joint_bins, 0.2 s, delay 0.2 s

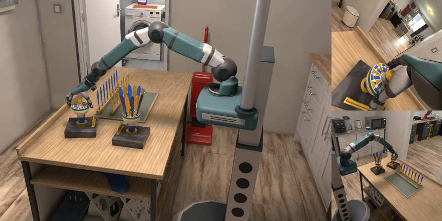R joints -4 58 72 12 -9, 773 65 149, 2 -9 -100, 98 20 0, 96, tips 16 -13 123, 24 106 124, 7 107 126. Torso joints 730. Base. Camera -48 1398 882, 23 -86 -45, -96 -27 3

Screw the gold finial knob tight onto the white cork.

128 120 128 136 129 255 128 128 128 128 128 128 128 128 128 128 128 128 128
